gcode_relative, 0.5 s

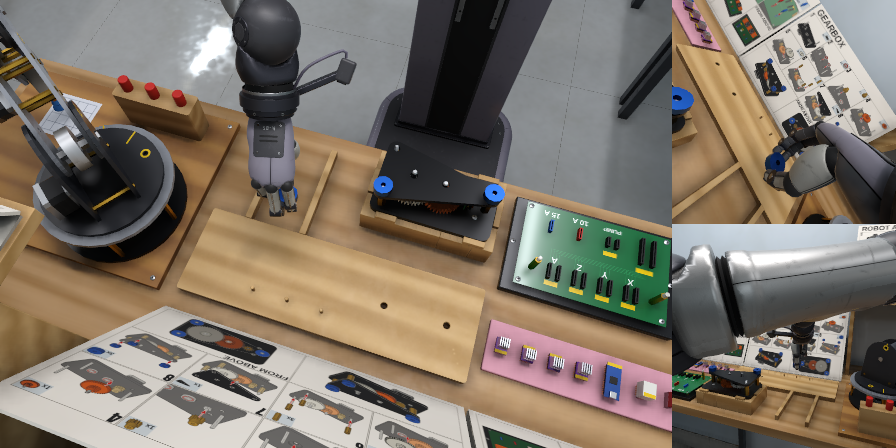R 551 -178 112, 0 0 -100, 97 25 0, 19, tips 13 23 104, 20 55 105, 5 55 105, -8 35 48. Base. Camera 809 -19 661, -39 -14 -91, -31 95 -2

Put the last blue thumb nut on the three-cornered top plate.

G91 G1 X-78.9 Y71.7 Z-1.0 A0.1 B-0.1 C3.0 S4.2
M100 (ring) -0.5 1.0 -1.2
